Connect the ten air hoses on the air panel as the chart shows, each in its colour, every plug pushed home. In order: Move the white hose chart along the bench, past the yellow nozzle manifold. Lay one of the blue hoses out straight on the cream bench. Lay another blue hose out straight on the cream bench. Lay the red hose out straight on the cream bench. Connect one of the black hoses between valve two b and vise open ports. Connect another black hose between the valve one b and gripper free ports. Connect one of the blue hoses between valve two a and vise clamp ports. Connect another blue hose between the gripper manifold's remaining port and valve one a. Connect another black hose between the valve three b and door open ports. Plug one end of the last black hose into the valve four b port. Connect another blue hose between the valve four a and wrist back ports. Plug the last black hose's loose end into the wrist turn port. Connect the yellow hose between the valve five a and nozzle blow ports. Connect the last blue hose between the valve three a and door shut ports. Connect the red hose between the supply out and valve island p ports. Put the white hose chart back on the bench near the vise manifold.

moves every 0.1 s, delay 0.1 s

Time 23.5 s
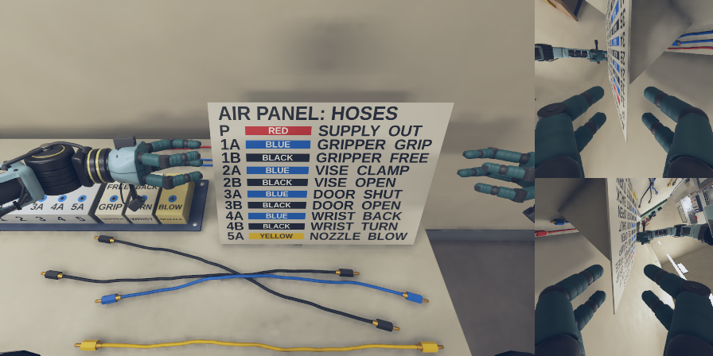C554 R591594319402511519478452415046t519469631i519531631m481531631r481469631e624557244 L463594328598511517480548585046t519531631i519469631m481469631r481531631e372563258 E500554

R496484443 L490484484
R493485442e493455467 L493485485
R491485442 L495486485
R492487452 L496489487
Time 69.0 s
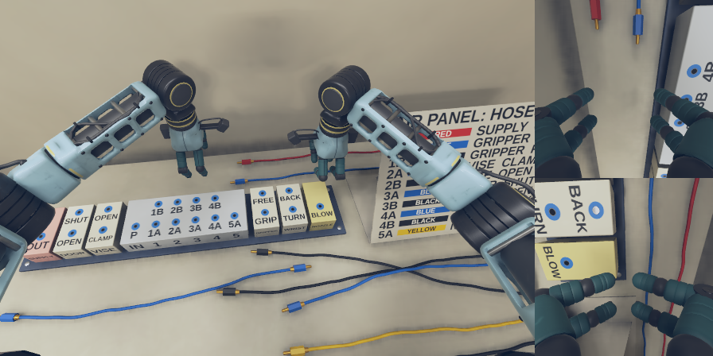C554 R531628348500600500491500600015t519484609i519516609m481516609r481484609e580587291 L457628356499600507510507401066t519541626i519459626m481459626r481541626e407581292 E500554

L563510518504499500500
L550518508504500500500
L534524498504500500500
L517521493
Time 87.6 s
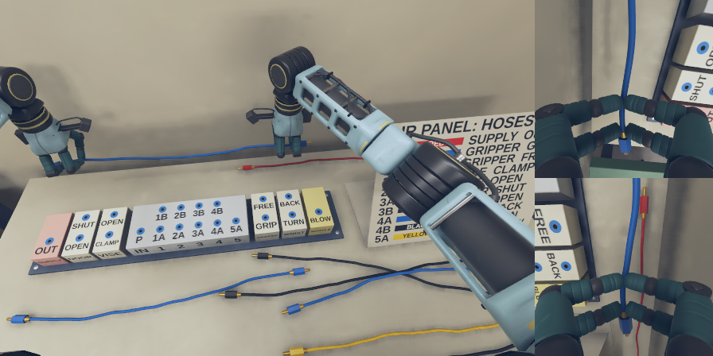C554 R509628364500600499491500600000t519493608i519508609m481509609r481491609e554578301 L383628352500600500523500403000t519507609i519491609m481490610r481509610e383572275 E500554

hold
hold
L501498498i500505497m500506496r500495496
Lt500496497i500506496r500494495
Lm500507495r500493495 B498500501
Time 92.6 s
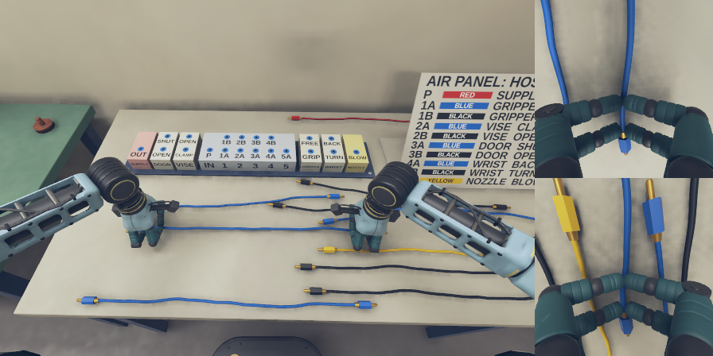C554 R555658318500600500511500599000t519493608i519507608m481509609r481491609e605594261 L426658322500600500505500400000t519507609i519491609m481490610r481509610e382583264 E500554

Li500505497m500506496
Rt500512490i500483484m500482483r500518483 Lr500494496
R500500500t500509493i500486489m500486488r500514488 Lt500496497i500506496m500507495
Rt500508494i500489491m500488490r500512490 Li500507496r500493495
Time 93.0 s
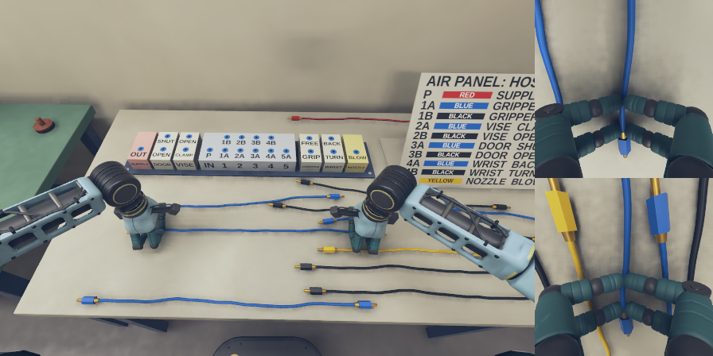C554 R555660318500600500511500599000t519493608i519507608m481509609r481492609e605594261 L426660322500600500505500400000t519507609i519491609m481490610r481509610e382583264 E500554

Rt500506495i500490492m500489491r500511491 Lt500497497i500505496m500506495r500494495
R500498499t500501498i500497496m500496496r500504496 L500498499t500502498i500500498m500502497r500499497
Rt500494500i500505499m500503499r500496499 Lt500507500i500495500m500496499r500505499
R501497499t500492501i500508500m500506500r500494500 L500497499t500508500i500493500m500495499r500507500
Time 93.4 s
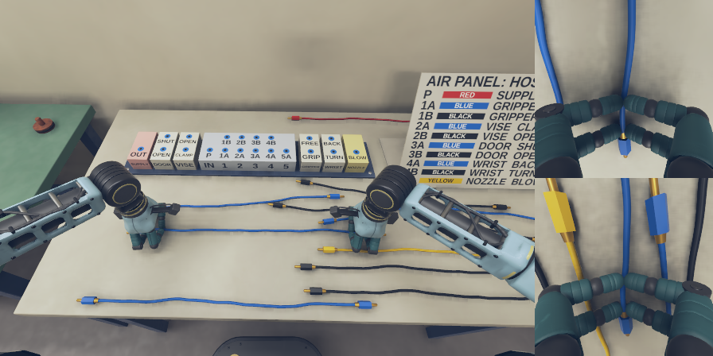C554 R555660318500600500511500599000t519493608i519507609m481509609r481491609e605595261 L426660322500600500505500400000t519508609i519491609m481490609r481509609e382583264 E500554

R501490499t500492501i500508500m500506500r500493500 L500490499t500507501m500494500r500507501
R500476499i500505501r500496501 L500476499t500503500m500497500r500504500
R500463499t500499500m500502500 L501463499r500501500e493484502
R500455499 L501455500
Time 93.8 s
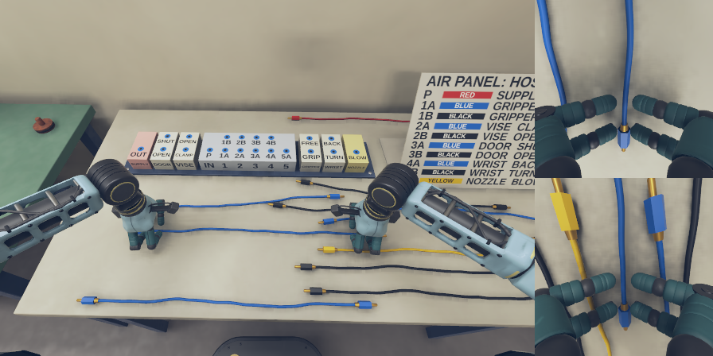C554 R555657318500600500511500599015t519484609i519515609m481515609r481484609e606594261 L426657322500600500505500400015t519516609i519485609m481484609r481516609e381582263 E500554

R500453499 L500453499
R500452500 L500452499
R500461499 L500460499
R501475499 L500474499
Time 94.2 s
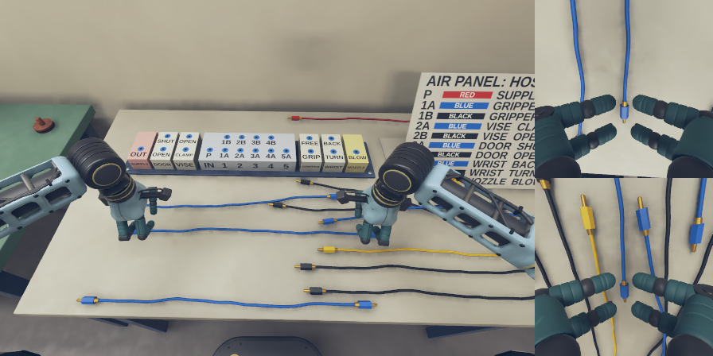C554 R555642318500600501511499599015t519484609i519516609m481516609r481484609e608590263 L426642322500600501505501400015t519516609i519484609m481484609r481515609e378576263 E500554

hold
R500496499
hold
R500499499
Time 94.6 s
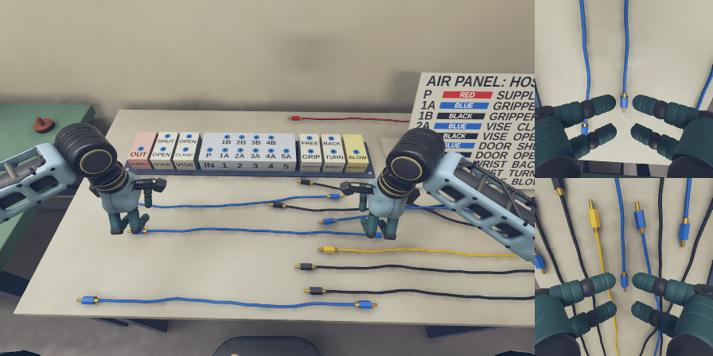C554 R555636318500600500511500599015t519485609i519516609m481516609r481484609e608588264 L426636322500600500505500400015t519516609i519484609m481484609r481515609e377574263 E500554

hold
hold
L500500499
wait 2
R487489502503498500500t500499500 L515493510501501500500m500499500r500501500
R473479505505496500500 L531486521
R462471507507495501500 L545480530
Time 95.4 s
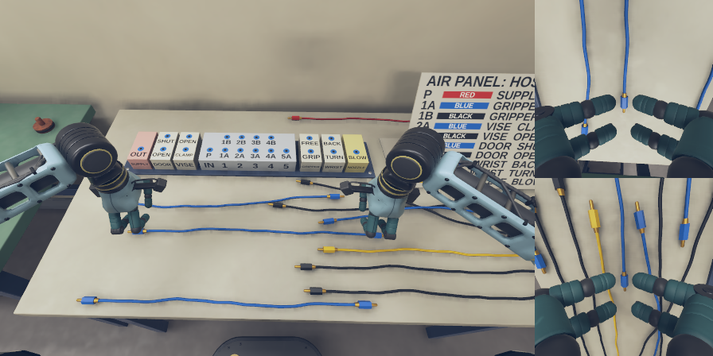C554 R554635319500600501511499599015t519484609i519516609m481516609r481484609e608588264 L427635323500600500505500400015t519516609i519484609m481484609r481516609e378575264 E500554

R458469509506496501500e478501531 L551478533501501500500
R456471508506496501500e478496534 L554478534
R456473508505497501500e477491536 L555478533502501501500
R456478507505497501500e477487535 L556479532
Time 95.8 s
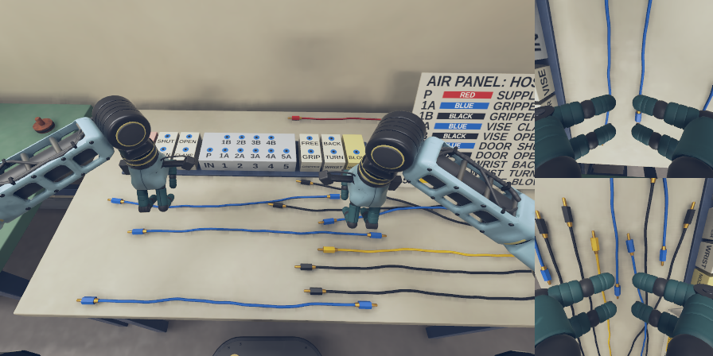C554 R542626322499600508506493600016t519484609i519516609m481516609r481484609e602589273 L442629333500600501504501400015t519516609i519484609m481484609r481516609e389580278 E500554

R456481507506496501500e477483534 L556480531502501500500
R457485507507495500500e475486531 L554481530502501500500
R461487506509494499500 L550483528503501500500
R472491504507496499500 L535488519
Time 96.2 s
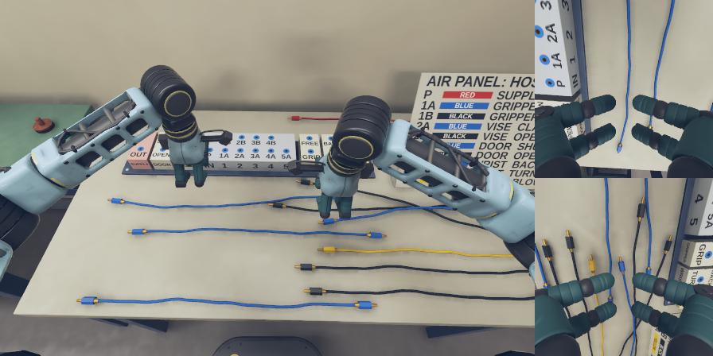C554 R527620324499599514502486599016t519484609i519516609m481516609r481484609e594585284 L460623343500600501503501400015t519516609i519484609m481484609r481516609e405581291 E500554

hold
hold
L501499500
hold
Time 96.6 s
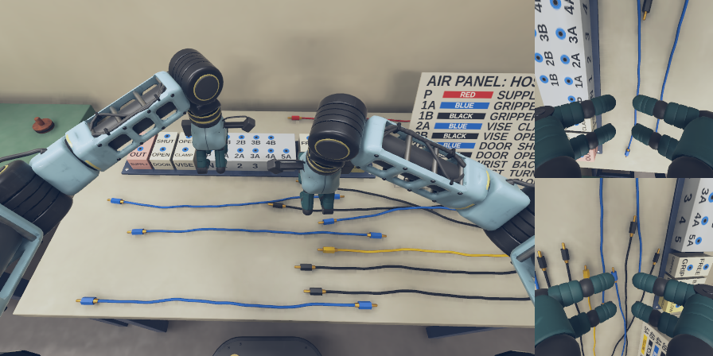C554 R520617326499598520498480598016t519484609i519516609m481516609r481484609e589584288 L469620348499600503503503400015t519516609i519484609m481484609r481516609e413580296 E500554

hold
hold
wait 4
R499502499 L500502499
R499509499e499508501 L500508499e500507501
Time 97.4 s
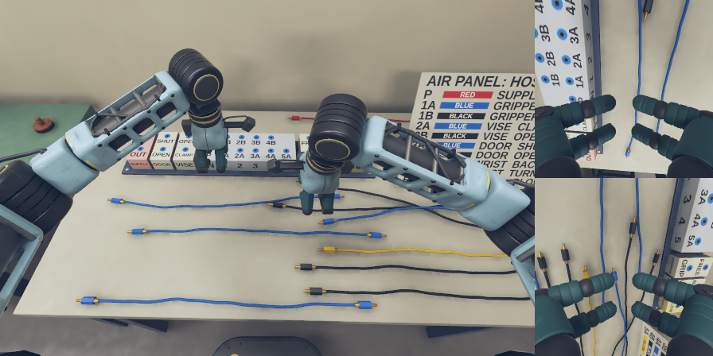C554 R520617326499598520498480598016t519484609i519516609m481516609r481484609e589584288 L469620349499600504503504400015t519516609i519484609m481484609r481516609e413580296 E500554

R499518499e499518501 L500518498e500516501
R500526499e499526500 L500526498e500525501
R500529500e500529500 L500530499e501528500
R500528499e500528500 L500528499e501528500
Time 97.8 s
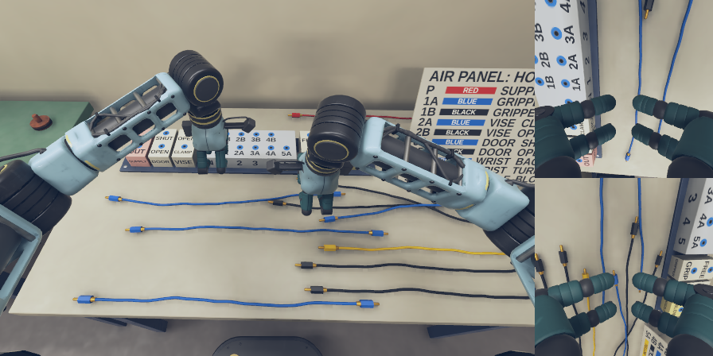C554 R520618326499598520498480598016t519484609i519516609m481516609r481484609e589584288 L469620349499600504503504400015t519516609i519484609m481484609r481516609e413579297 E500554

R500522499e499524501 L500522499e501524501
hold
L500504499
hold
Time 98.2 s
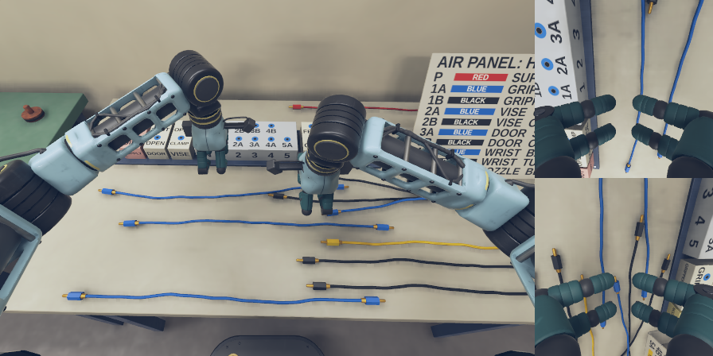C554 R520618326499598520498480598016t519484609i519516609m481516609r481484609e589584288 L469620348499600504502504400015t519516609i519484609m481484609r481516609e413579296 E500554

hold
B501499500
B507495499
B516488498
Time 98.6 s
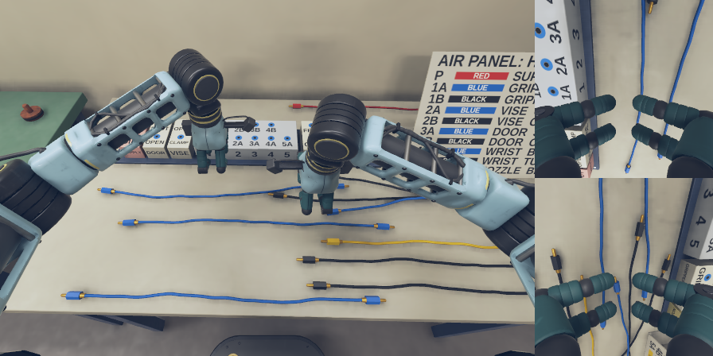C554 R520617326499598520498480598016t519484609i519516609m481516609r481484609e589584288 L469620349500600504503504400015t519516609i519484609m481484609r481516609e413579297 E500554

B526480496
B535473495
R504501501500500500500 B543468494
B549464493
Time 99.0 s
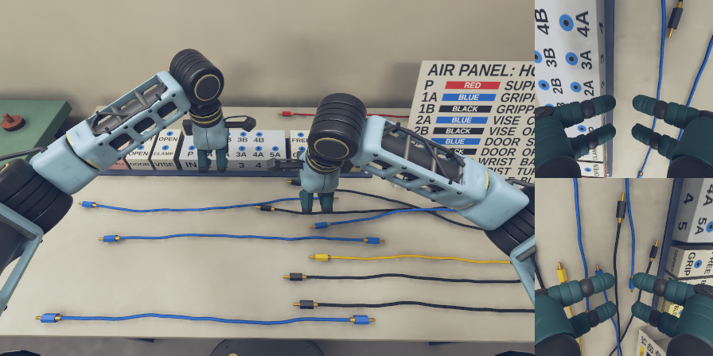C554 R520617327499598520498480598016t519484609i519516609m481516609r481484609e588584287 L469620349500600504503504400015t519516609i519484609m481484609r481516609e412579295 E500554

B553460493
B554459493
B554459493
B551462492
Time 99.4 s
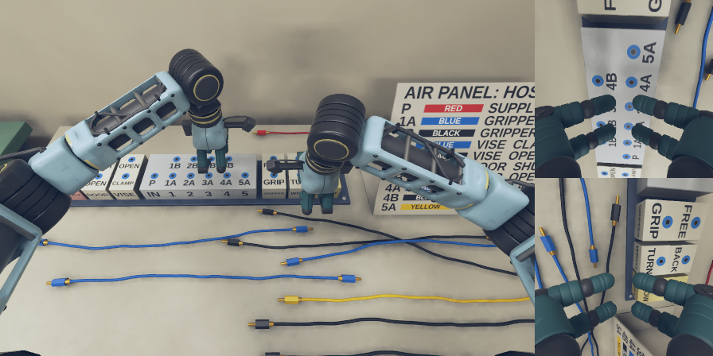C554 R520618326499598520498480598016t519484609i519516609m481516609r481484609e586584286 L469620349499600504502504400015t519516609i519484609m481484609r481516609e411579293 E500554

B546465493
B539470494
B532476496
B522484497
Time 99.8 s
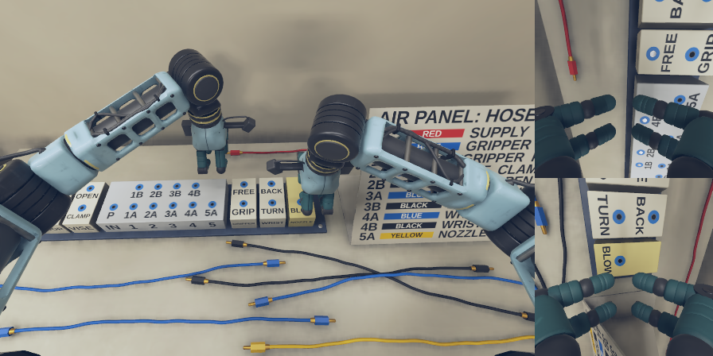C555 R520618325499598520498480598016t519484609i519516609m481516609r481484609e587584286 L469620348499600504503504400015t519516609i519484609m481484609r481516609e411579294 E500554

B512491498
hold
hold
hold
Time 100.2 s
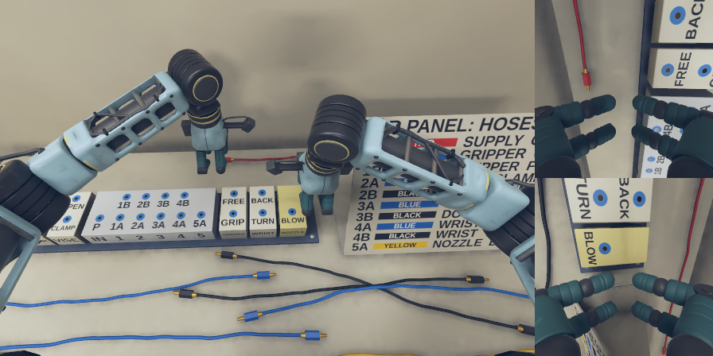C555 R520617325499598520498480598016t519484609i519516609m481516609r481484609e589584288 L469620348499600504503504400015t519516609i519484609m481484609r481516609e412579296 E500554

hold
hold
hold
hold
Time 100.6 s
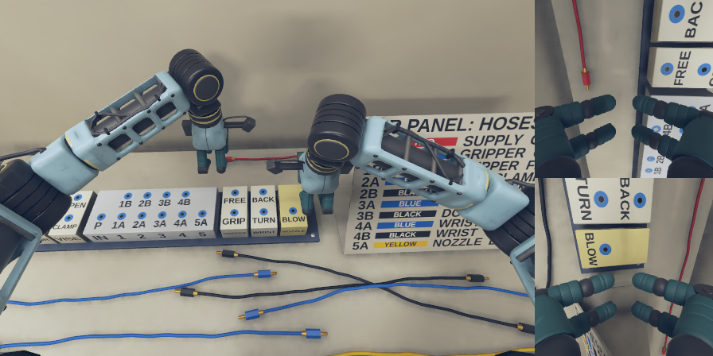C554 R520618326499598520498480598016t519484609i519516609m481516609r481484609e589584288 L469620349499600504503504400015t519516609i519484609m481484609r481516609e413579296 E500554

hold
hold
hold
L504499509
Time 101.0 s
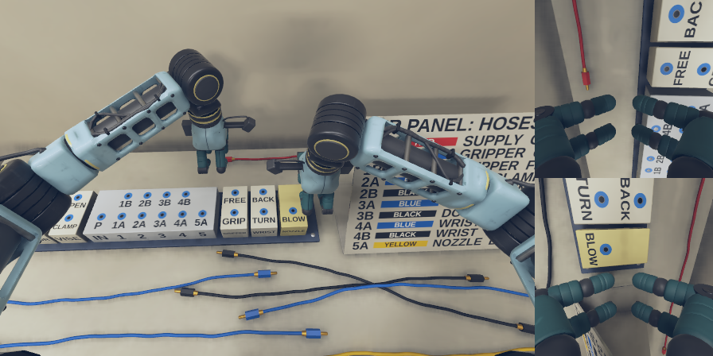C554 R520617326499598520498480598016t519484609i519516609m481516609r481484609e589584288 L469620349499600504503504400015t519516609i519484609m481484609r481516609e413579297 E500554

L509500520
L515509532
L519520539
L522529541
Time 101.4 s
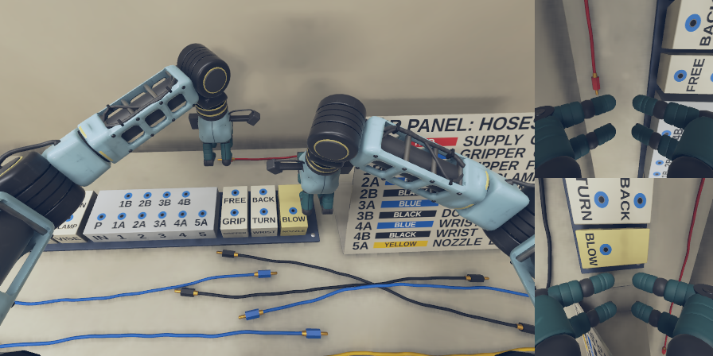C554 R520617326500598520498480598016t519484609i519516609m481516609r481484609e589584288 L472621355499600503503503400015t519516609i519484609m481484609r481516609e418578299 E500554

L521534540
L516536529
L510536518
L504527507
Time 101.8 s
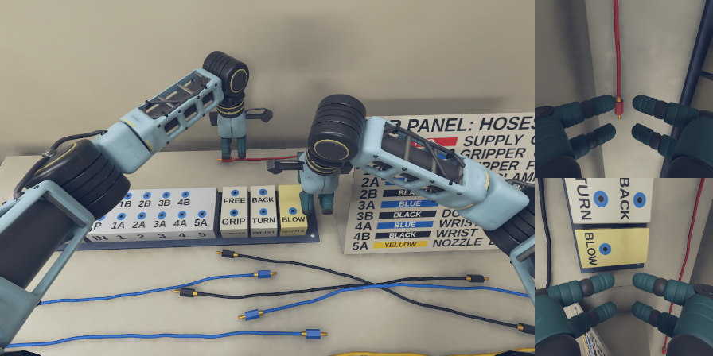C554 R520618326499598520498480598016t519484609i519516609m481516609r481484609e589584288 L478632367499600502503502400015t519516609i519484609m481484609r481516609e434576302 E500554

hold
hold
hold
L500500499
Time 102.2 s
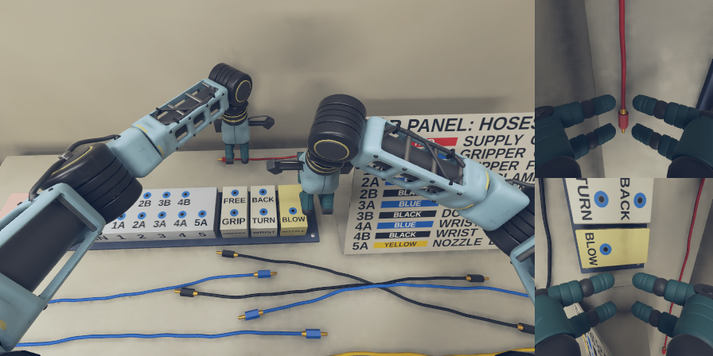C554 R520617326499598520498480598016t519484609i519516609m481516609r481484609e589584288 L479638369499600503502503400015t519516609i519484609m481484609r481516609e438577302 E500554

hold
hold
L502508499500500499500
L504516499
L504522499
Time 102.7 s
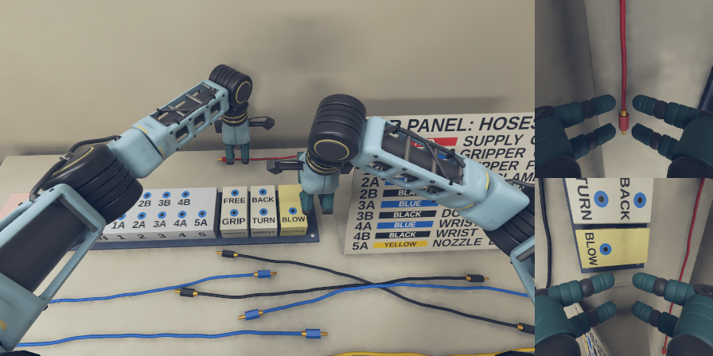C554 R520617326499598520498480598016t519484609i519516609m481516609r481484609e589584288 L479639369500600504503504400015t519516609i519484609m481484609r481516609e438578302 E500554

L502522499
L500519498
L499514498
L499508498
